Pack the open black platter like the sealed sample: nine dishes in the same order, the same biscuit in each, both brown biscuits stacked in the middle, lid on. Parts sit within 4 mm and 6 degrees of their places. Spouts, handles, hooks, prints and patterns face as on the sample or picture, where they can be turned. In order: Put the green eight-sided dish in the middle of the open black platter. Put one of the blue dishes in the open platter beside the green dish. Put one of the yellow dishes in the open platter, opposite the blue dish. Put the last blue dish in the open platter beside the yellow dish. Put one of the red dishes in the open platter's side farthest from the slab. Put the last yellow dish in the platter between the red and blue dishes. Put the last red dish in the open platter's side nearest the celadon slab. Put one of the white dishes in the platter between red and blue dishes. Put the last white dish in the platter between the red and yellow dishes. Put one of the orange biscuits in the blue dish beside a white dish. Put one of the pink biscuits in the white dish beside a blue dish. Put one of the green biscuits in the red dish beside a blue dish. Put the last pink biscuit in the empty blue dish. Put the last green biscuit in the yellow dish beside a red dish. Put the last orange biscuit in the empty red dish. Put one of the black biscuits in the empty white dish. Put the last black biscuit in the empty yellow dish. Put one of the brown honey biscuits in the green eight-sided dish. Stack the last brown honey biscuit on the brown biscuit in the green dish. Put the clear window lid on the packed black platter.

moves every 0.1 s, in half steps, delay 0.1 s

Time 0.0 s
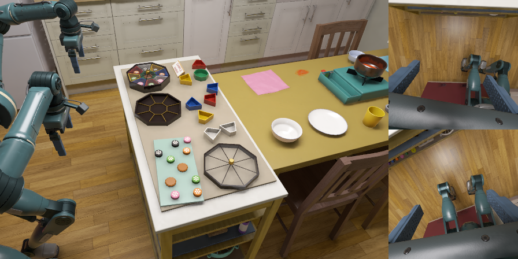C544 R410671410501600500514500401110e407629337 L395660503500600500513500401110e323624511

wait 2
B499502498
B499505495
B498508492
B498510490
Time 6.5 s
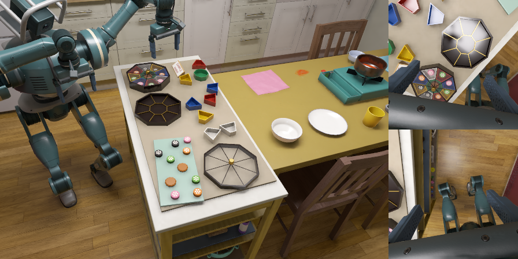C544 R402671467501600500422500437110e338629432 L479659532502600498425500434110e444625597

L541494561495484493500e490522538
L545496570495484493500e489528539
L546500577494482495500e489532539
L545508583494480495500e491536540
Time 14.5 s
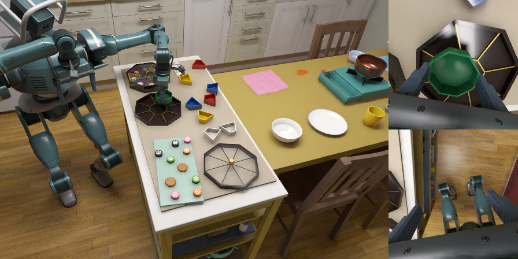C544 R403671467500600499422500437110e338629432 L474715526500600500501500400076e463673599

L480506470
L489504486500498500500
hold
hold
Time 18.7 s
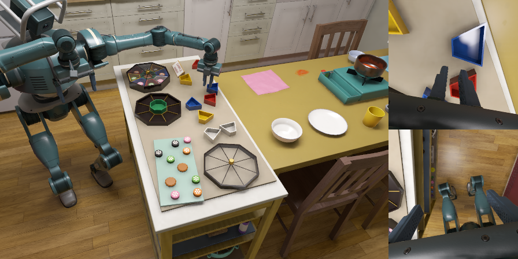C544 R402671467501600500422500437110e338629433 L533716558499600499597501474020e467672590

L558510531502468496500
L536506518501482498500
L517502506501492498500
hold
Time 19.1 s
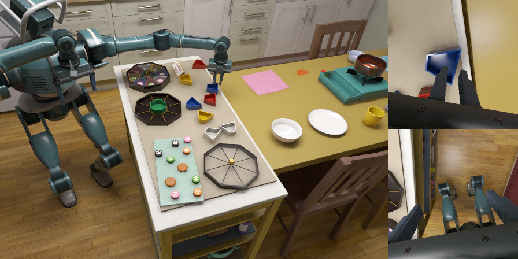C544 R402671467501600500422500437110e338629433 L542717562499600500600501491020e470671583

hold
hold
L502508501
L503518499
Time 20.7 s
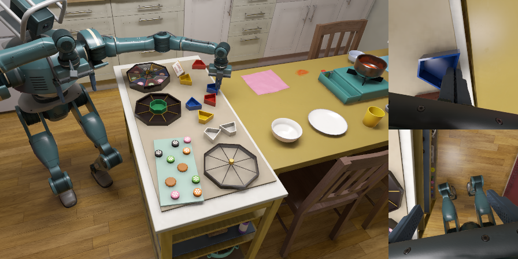C544 R402671467501600500422500437110e338629433 L543724562500600500600500491002e470674582

L500488500
L500472500
L500456500
L498448499500502500500
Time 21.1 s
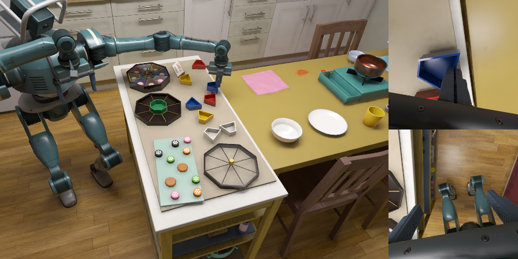C544 R402671467501600500422500437110e338629433 L543720562500600500600500491002e470673582

L494448495500506500500
L484456487500512500500
L460474473500528500500
L435490456500546500500
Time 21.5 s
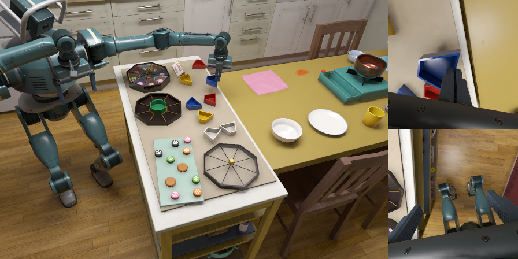C544 R402671467501600500422500437110e338629433 L538709559501600500598499480002e469670585

L413498443500560500500
L402500433499570502500
L395502429498574504500
L396502427498572504500
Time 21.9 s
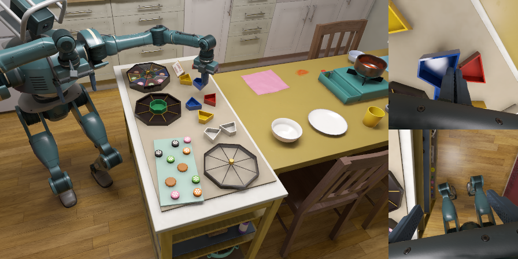C544 R402671467500600500422500437110e338629433 L518709546501600500577499436002e465672596

L394502426501574503500
L395500429501574503500
Re500500500 L393502428499576502500e504492493
L395502429499574502500
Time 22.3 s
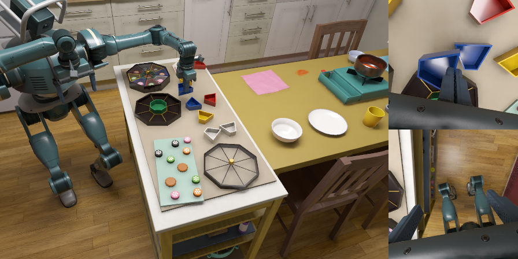C544 R402671467500600500422500437110e338629433 L498709532501600500538500408002e464672597

L396504427499574502500
L396508427501574503500
L397508428501572503500
L400508432499572502500
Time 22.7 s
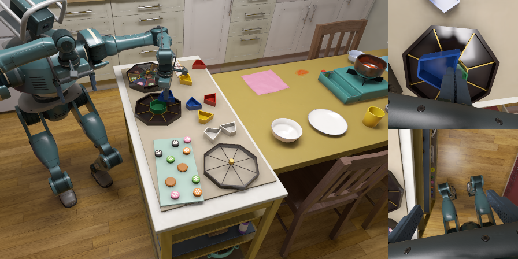C544 R402671467500600500422500437110e338629433 L476710517501600501484501401002e467671591

L412510440499564502500
L423510448499554502500e515492443
L440508459499540502500
L456506471499530502500
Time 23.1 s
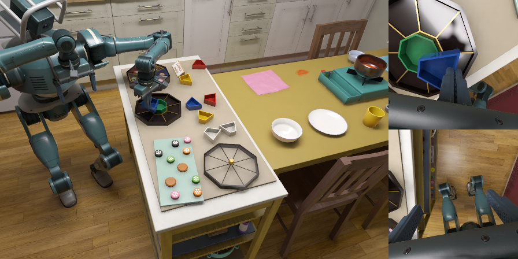C544 R402671467501600500422500437110e338629433 L458712505501600500442501418002e471670579

L473506482499518502500
L487502491500510500500
L495500497
hold
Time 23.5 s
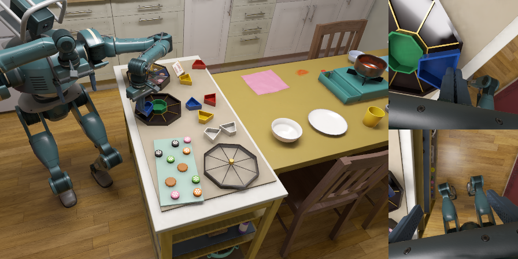C544 R402671467501600500422500437110e338629433 L453713501500600500433500426002e472670573

hold
L502504501
L502508501
L502514501
L502520501
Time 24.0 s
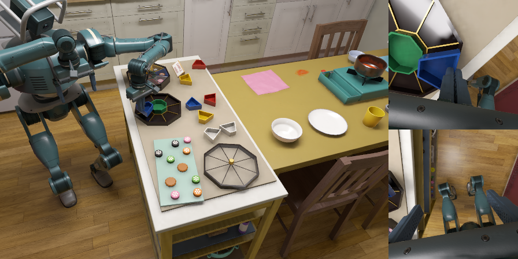C544 R402671467501600500422500437110e338629433 L453714502500600500433500426002e472671573

L502522501
L500520500
L498518499
L499516497
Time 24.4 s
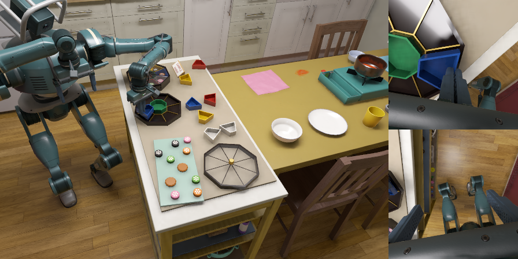C544 R402671467501600500422500437110e338629433 L453719502500600500433500426002e472672574

L499514497
L500512500
L499510502
L502506501
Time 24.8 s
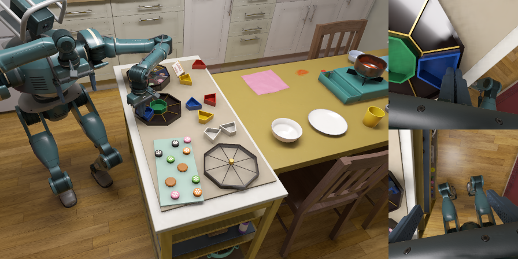C544 R402671467501600500422500437110e338629433 L453722501500600500433500426002e472673574

L502504501
hold
hold
L500500500500500500518
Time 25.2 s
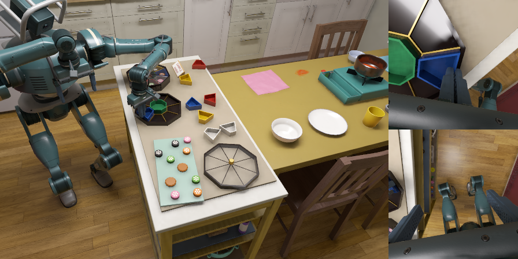C544 R402671467501600500422500437110e338629433 L453722501500600500433500426002e472673574

hold
hold
hold
L500494500
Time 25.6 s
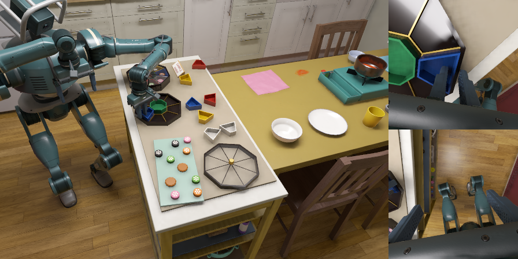C544 R402671467501600500422500437110e338629433 L453722501500600500433500426020e472673574

L500484500
L500472500
L500464500
L504464500500498500500
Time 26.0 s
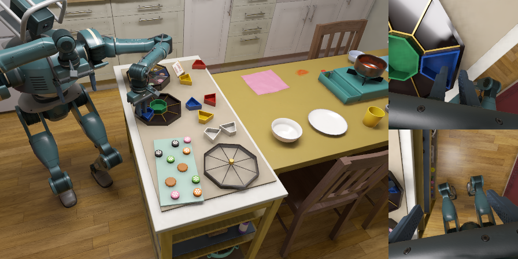C544 R402671467501600500422500437110e338629433 L453718502501600500433500426020e472672574

L513472502
L538484505500494500500
L573494510500488500500
L606500515500484500500
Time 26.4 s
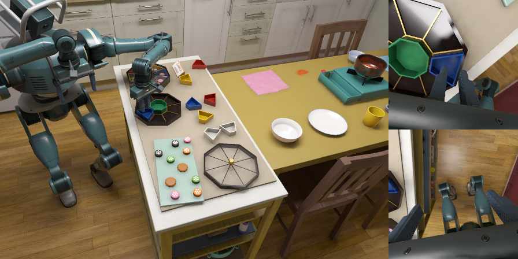C544 R402671467501600500422500437110e338629433 L461713503500600500436500423020e472671576

L630502518500480500500e495498520
L639502521500478500500e497496510
L642502520501478498500e501496494
L642506520501478498500
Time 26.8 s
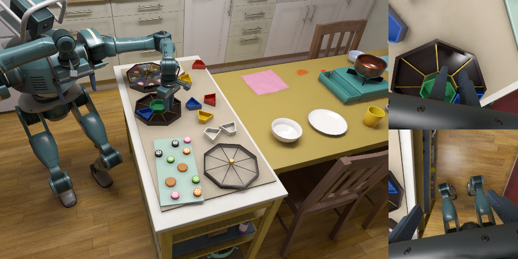C544 R402671467501600500422500437110e338629433 L487713506499600500448499415020e471671579

L640510519501478498500
L630514518501480498500
L613516516501482498500
L584514511499486497500
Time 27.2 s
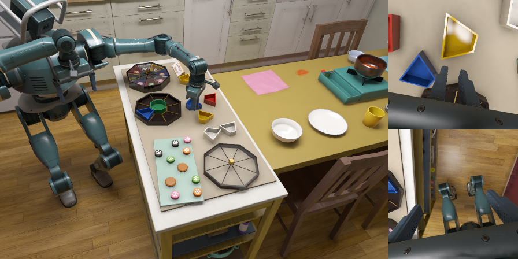C544 R402671467501600500422500437110e338629433 L518716511499600500463500407020e473671570

L555510506499492497500
L528506503
L511502501501498498500
L503500499
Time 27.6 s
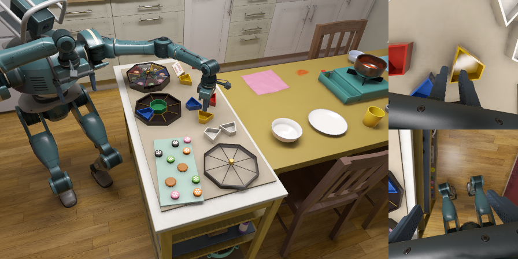C544 R402671467501600500422500437110e338629433 L525717512499600500467500406020e473672565

hold
hold
hold
L501508498
L501518498
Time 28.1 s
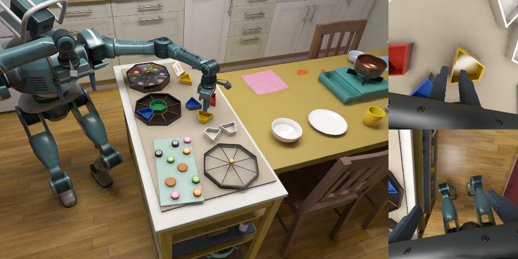C544 R402671467501600500422500437110e338629433 L525717512500600500467500406020e473672565

L500524500
L500524500
L500522500
L500516500
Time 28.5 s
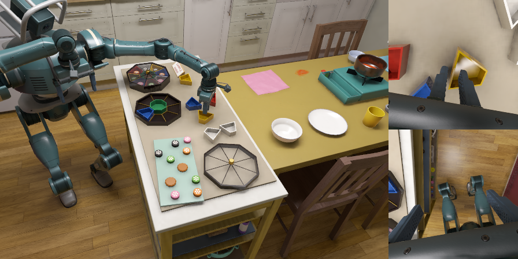C544 R402671467501600500422500437110e338629433 L526722512500600500467500406020e473674565

L500508500
hold
hold
L500500500501500498480
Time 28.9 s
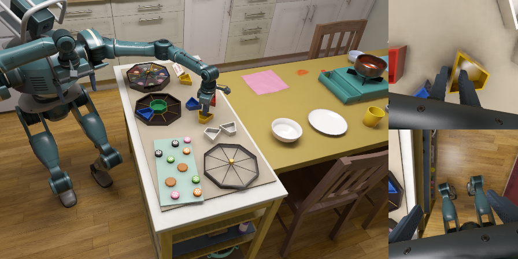C544 R402671467501600500422500437110e338629433 L526724512500600500467500406020e473674565

hold
hold
hold
hold
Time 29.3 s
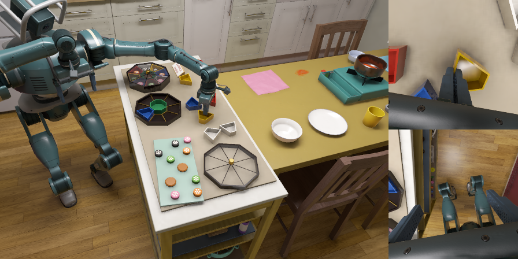C544 R402671467501600500422500437110e338629433 L526724512501600500467501406002e473674565

hold
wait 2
L500488500
L500472500
L501456498e496478498
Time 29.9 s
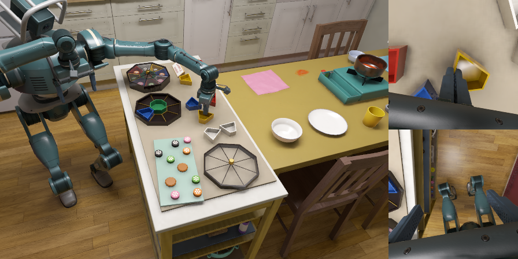C544 R403671467501600500422500437110e338629433 L526722512501600500467501406002e473673565

L500448500
L493448505499502502500
L480456512499506502500
L453474532500514500500
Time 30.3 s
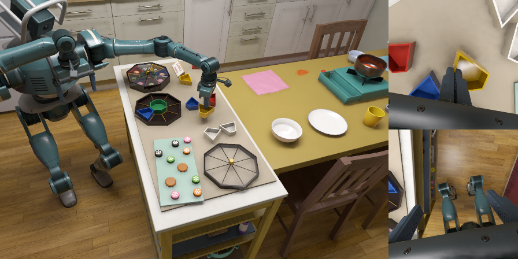C544 R402671467501600500422500437110e338629433 L524711512500600500466500406002e473669567

L423490551500522500500
L403498568499528502500
L392500573499532502500e464510616
L395506570501530503500e455504603
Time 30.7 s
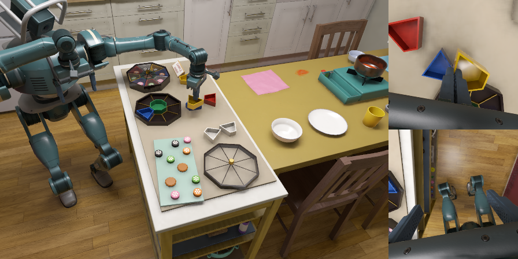C544 R402671467500600500422500437110e338629433 L510709522501600500453500412002e470671583

L406510562501526503500
L427516548501520503500
L446518536501516503500
L467514521501510503500
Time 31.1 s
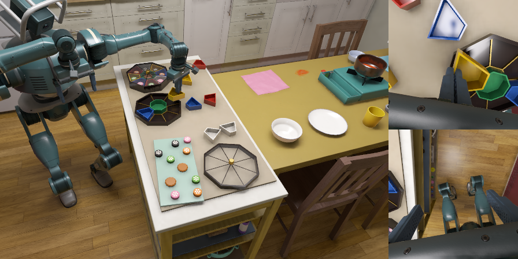C544 R402671467501600500422500437110e338629433 L489712536501600500436501423002e459672604

L480508512500506500500
L493504505500502500500
hold
hold
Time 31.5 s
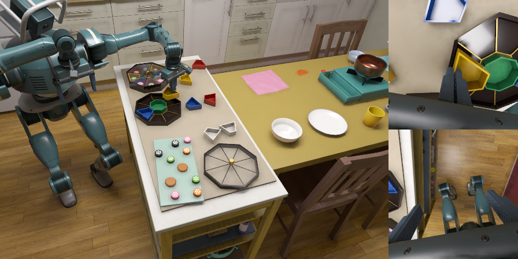C544 R402671467501600500422500437110e338629433 L486713538500600500433500426002e458673607

hold
L499504497
L497510496
L498516499
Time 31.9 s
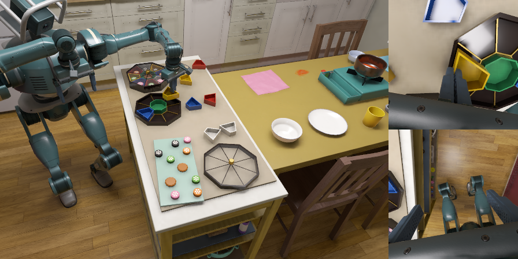C544 R402671467501600500422500437110e338629433 L486714538500600500433500426002e458673606

L498518499
L500520500
L500520500
L501520503
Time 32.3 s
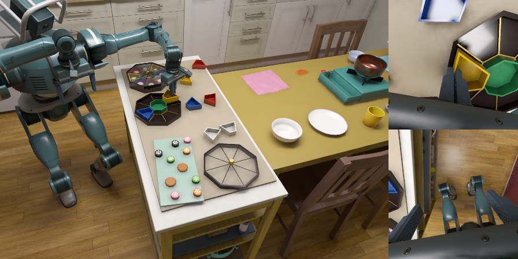C544 R402671467501600500422500437110e338629433 L485718538500600500433500426002e458673607

L503518504
L501514503
L500510500
L500508500
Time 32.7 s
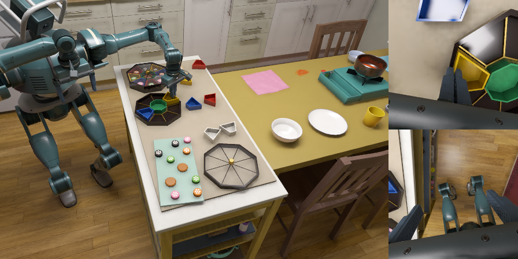C544 R402671467501600500422500437110e338629433 L486722538500600500433500426002e457673607

L500508500
hold
hold
L501502498500500500518
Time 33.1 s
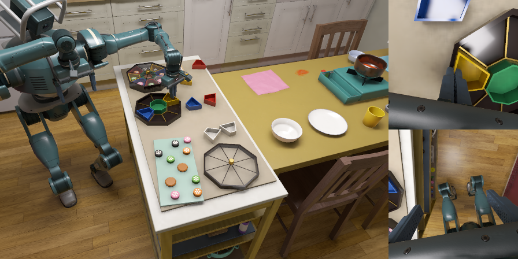C544 R402671467501600500422500437110e338629433 L486723538500600500433500426002e457673608

hold
L500500500
hold
L500498500
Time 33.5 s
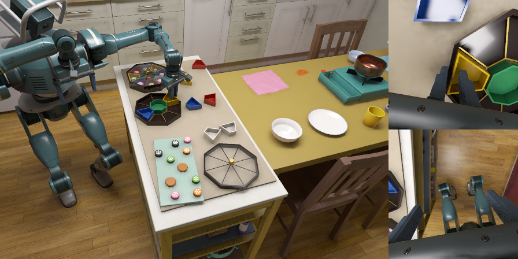C544 R402671467501600500422500437110e338629433 L486723538500600500433500426020e457673607

L500490500
L500480500
L498470499
L501464498
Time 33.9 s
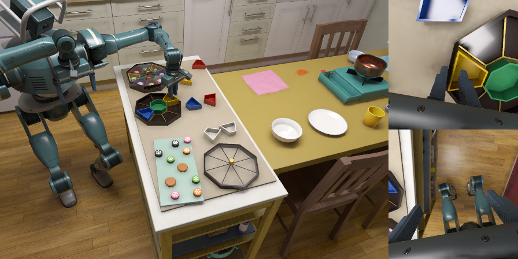C544 R402671467501600500422500437110e338629433 L486720538500600500433500426020e457673607

L511470496500502500500
L527482496500506500500
L560492488500510500500
L590500481500514500500
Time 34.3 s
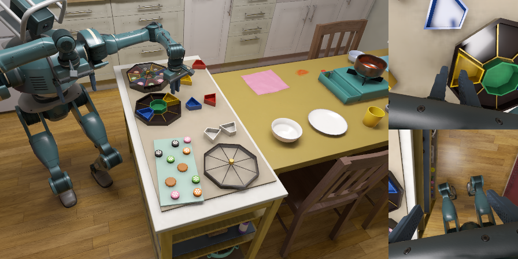C544 R402671467501600500422500437110e338629433 L490714537500600500431500428020e459673605

L603508478500516500500
L599514481500516500500
L574514486501512498500
L547512490501508498500
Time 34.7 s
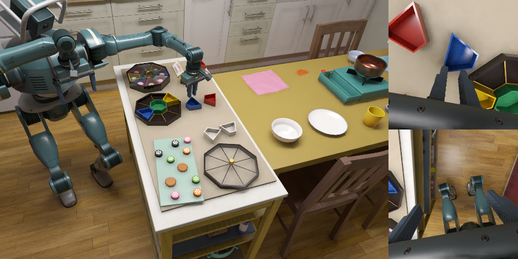C544 R403671467501600500422500437110e338629433 L510716533499600500423499436020e466672594

L522508496
L507504499
hold
hold
L500508500
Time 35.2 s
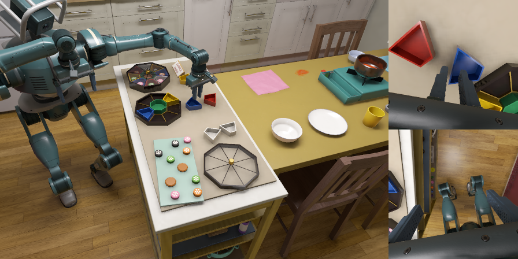C544 R402671467501600500422500437110e338629433 L515717532500600500422500438020e468673590

L500518500
L500524500
L500526500
L500522500
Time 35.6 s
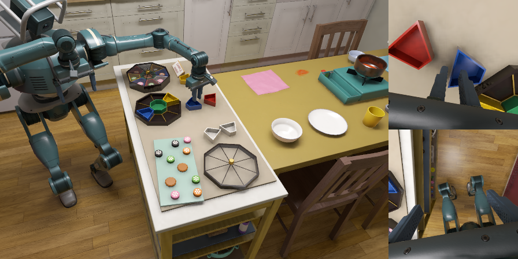C544 R402671467501600500422500437110e338629433 L515721532500600500422500438020e468674590

L500516500
hold
hold
L501500498500500500480
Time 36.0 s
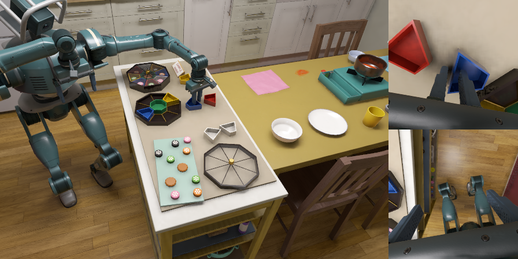C544 R402671467501600500422500437110e338629433 L515724532500600500422500438020e467674590

hold
L500500500
hold
hold
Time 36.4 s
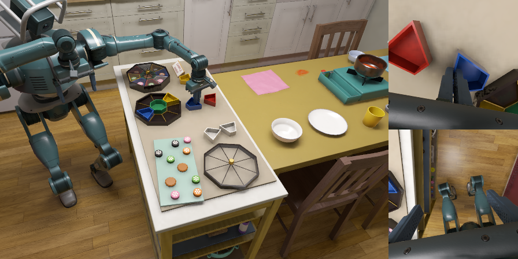C544 R402671467501600500422500437110e338629433 L515724532500600500422500438003e468674590

hold
L500488500
L500474500
Re502500501 L500458500e501486498
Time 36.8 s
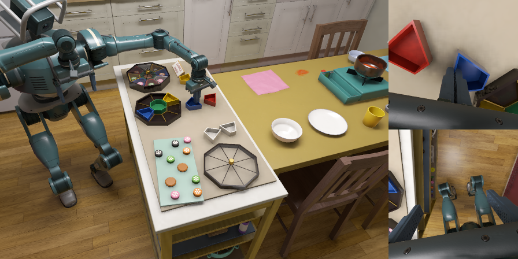C544 R403671467501600500422500437110e338629433 L515723532500600500422500438002e467674590

L499450497500502500500
L494454495500506500500
L484464492500514500500
L464478482500530500500
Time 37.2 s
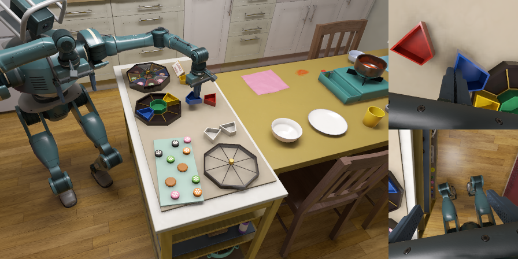C544 R402671467501600500422500437110e338629433 L514714531500600500421500439002e468671589

L446492470500546500500
L435500465500554500500
L436504468500554500500
L446508473499546502500
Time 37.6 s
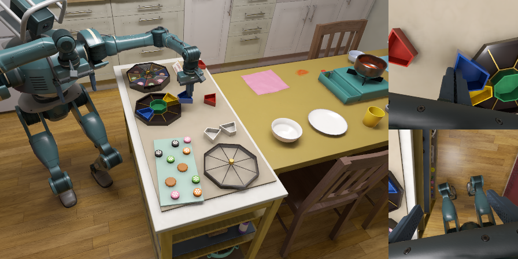C544 R402671467501600500422500437110e338629433 L502711525501600500404501471002e467671590

L460510478501534503500
L474510485500522500500
L486508493500512500500
L495504497
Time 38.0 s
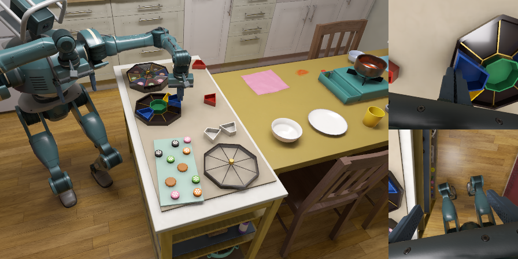C544 R402671467501600500422500437110e338629433 L494713521501600500400501494002e467672590

L498500499499502502500
hold
L500500500500500500500
hold
